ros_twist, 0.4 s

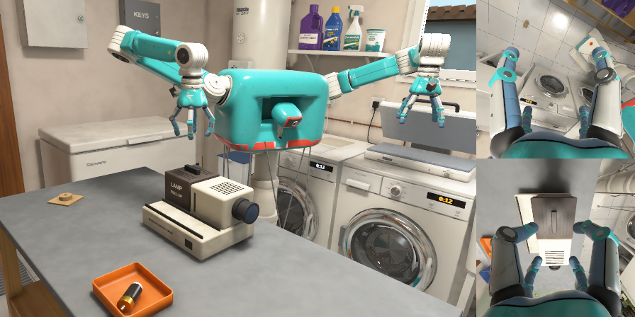R 279 -423 278, -1 3 -100, 41 91 2, 71, tips 0 -43 123, 42 0 123, 0 42 123, -42 0 123. L 521 216 337, 0 0 -100, 0 -100 0, 126, tips 0 73 123, 73 0 123, 0 -73 123, -73 0 123. Base. Camera 1220 -738 499, -86 43 -29, 43 90 5

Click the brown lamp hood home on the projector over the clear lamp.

finished: true
